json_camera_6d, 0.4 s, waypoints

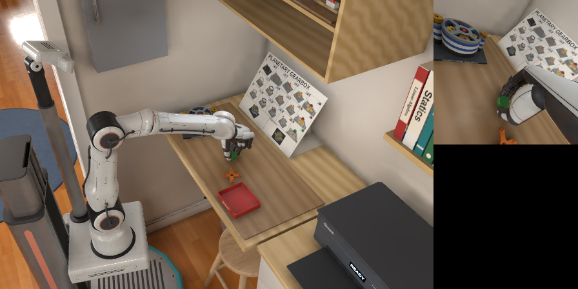R 67 37 1767, -1 74 68, 52 -57 63, 29, tips 22 40 176, 33 90 178, 9 91 178, -15 61 80, -31 59 72. Base. Camera 1245, 1 -75 -67
{"arm": {"position": [0.067, 0.037, 1.767], "rotation": [-0.856, -0.357, 0.375, 0.517, -0.574, 0.635], "gripper": 0.029, "thumb": [0.022, 0.040, 0.176], "index": [0.033, 0.090, 0.178], "middle": [0.009, 0.091, 0.178], "ring": [-0.015, 0.061, 0.080], "little": [-0.031, 0.059, 0.072]}, "base": [0.000, 0.000, 0.000]}

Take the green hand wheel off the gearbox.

{"arm": {"position": [0.066, 0.042, 1.772], "rotation": [-0.855, -0.352, 0.381, 0.519, -0.571, 0.637], "gripper": 0.014, "thumb": [0.022, 0.047, 0.175], "index": [0.033, 0.086, 0.176], "middle": [0.009, 0.088, 0.177], "ring": [-0.014, 0.061, 0.080], "little": [-0.030, 0.059, 0.073]}, "base": [0.000, 0.000, 0.000]}
